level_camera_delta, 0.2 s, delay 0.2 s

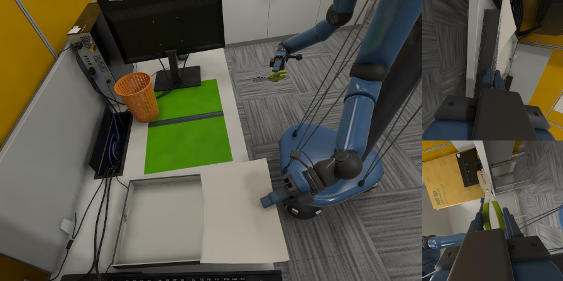R 229 696 961, -37 3 -93, 6 100 1, 45. L 84 628 285, -88 43 -22, -43 -90 -2, 6. Base. Camera 1436, -9 76 64, 99 11 0

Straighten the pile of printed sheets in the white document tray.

R445439469532485508492 L474445499501500464494 B500500500
